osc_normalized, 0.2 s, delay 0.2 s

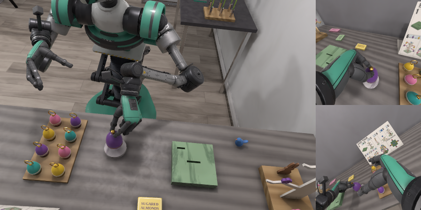R 536 -32 250, 36 87 -33, 93 -37 2, 96, tips 15 -12 123, 21 106 124, 4 106 125, -13 107 122, -28 104 102. L 626 199 120, 42 -40 -82, -69 -72 0, 4, tips 16 -30 125, 17 -54 126, 7 -44 67, -10 -42 60, -22 -40 55. Camera 979 367 750, -63 -7 -77, -21 97 9

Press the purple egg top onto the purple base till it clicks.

[0.000, 0.000, 0.000, 0.000, 0.000, 0.000, -1.00, 0.000, 0.000, 0.000, 0.000, 0.000, 0.000, 0.000, 0.000, 0.000, 0.000, 0.000, 0.000, 0.000, 0.000, 0.000, 0.000, 0.000, 0.000, 0.000, 0.000, 0.000, 1.00, -0.007, -0.013, -0.004, 0.007, 0.018, -0.006, 0.000, 0.000, 0.000, 0.000, 0.000, 0.000, 0.004, -0.007, -0.007]
